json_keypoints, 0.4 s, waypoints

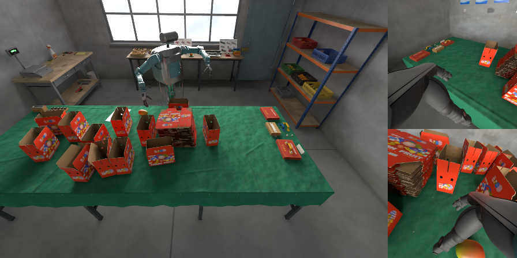R 148 -513 228, 27 37 -89, 38 -89 -25, 96, tips 16 -11 123, 22 105 124, 4 105 126. L 441 272 400, -6 -62 -78, -99 -7 14, 96, tips 15 12 123, 21 -106 124, 4 -106 125. Base. Camera 1616 -1475 1322, -46 58 -67, 78 63 1
{"right": {"points": [115.6, -556.9, 334.8, 126.5, -460.9, 243.0, 170.2, -564.2, 213.5], "thumb": [15.6, -11.4, 123.1], "index": [21.6, 105.1, 124.0], "middle": [4.2, 105.1, 125.6]}, "left": {"points": [448.8, 345.9, 493.5, 384.0, 267.5, 407.5, 498.6, 275.7, 391.8], "thumb": [14.9, 12.0, 122.5], "index": [21.0, -105.8, 124.2], "middle": [4.3, -106.4, 125.0]}, "base": [0.0, 0.0, 0.000]}

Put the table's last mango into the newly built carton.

{"right": {"points": [-16.0, -595.0, 255.2, -10.0, -511.5, 151.5, 57.5, -605.6, 144.5], "thumb": [15.7, -10.8, 123.6], "index": [21.6, 105.2, 124.0], "middle": [4.2, 104.5, 125.8]}, "left": {"points": [448.9, 345.8, 493.6, 384.0, 267.4, 407.5, 498.7, 275.6, 391.8], "thumb": [15.0, 12.6, 122.5], "index": [20.9, -105.5, 123.9], "middle": [4.3, -105.9, 124.7]}, "base": [0.1, 0.2, 0.000]}
